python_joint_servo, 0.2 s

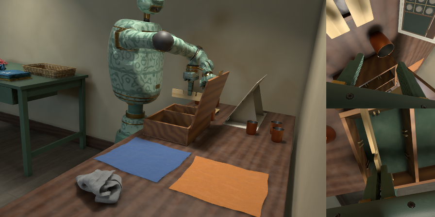R joints 99 32 -105 115 115 -92 113, 395 -109 181, 0 -1 -100, -4 -100 1, 4. L joints 70 55 -90 117 -126 45 112, 446 120 136, 31 -58 -76, 75 -35 57, 60. Torso joints 384. Base. Camera 846 -1551 516, -37 89 -28, 91 40 7
right.servo_j([1.735, 0.552, -1.840, 2.005, 2.010, -1.604, 1.967])
right.gripper.move(0.004)
left.servo_j([1.224, 0.963, -1.563, 2.048, -2.205, 0.777, 1.954])
left.gripper.move(0.060)
torso.move(0.384)
base.move(0.000, 0.000, 0.000)

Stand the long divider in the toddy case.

right.servo_j([1.715, 0.567, -1.846, 2.006, 1.984, -1.595, 1.955])
right.gripper.move(0.000)
left.servo_j([1.274, 0.953, -1.598, 2.061, -2.264, 0.931, 2.049])
